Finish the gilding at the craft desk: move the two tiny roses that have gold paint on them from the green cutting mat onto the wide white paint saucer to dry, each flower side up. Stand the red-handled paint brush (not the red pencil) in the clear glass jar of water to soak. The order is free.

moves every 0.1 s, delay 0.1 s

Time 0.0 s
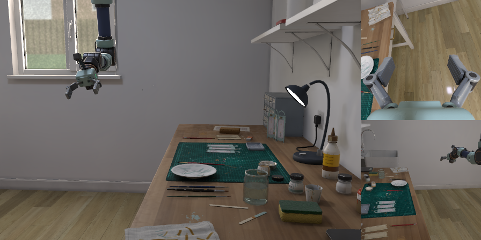C508 R409526576500554416402518511096e408488701

hold
B500498502
B499494508
B499488516
B498482524
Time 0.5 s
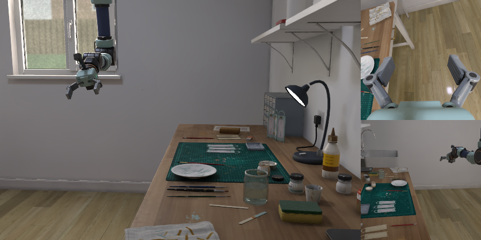C508 R411526574501554416402518510096e408488700

B498476532
B497470540
B497465547
B497460553
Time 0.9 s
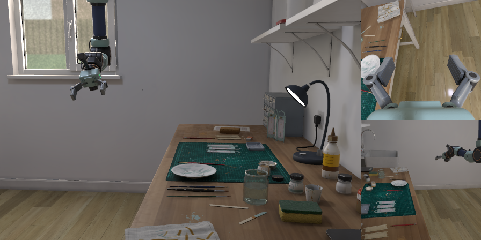C508 R419526564510554416402518500096e404488690

B497456559
B497452565
B497448570
B497444575
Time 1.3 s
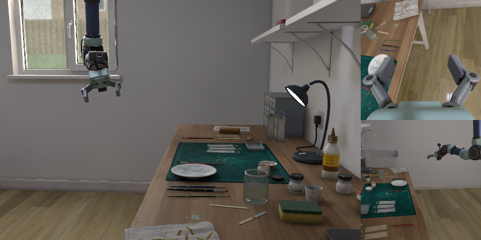C508 R437526549525554420403518482096e399488671

B497442577
B497440580
B497438583
B498438584
